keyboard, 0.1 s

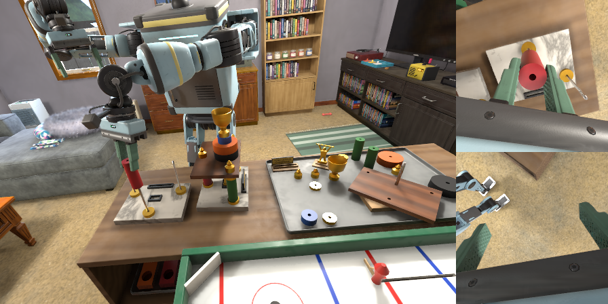R -518 100 800, 19 97 -18, -66 -1 -75, 110. L -289 297 469, -10 98 -18, -88 0 48, 29. Base. Camera 1301, -5 52 85, 100 10 0

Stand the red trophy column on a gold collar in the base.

L> f10 x3
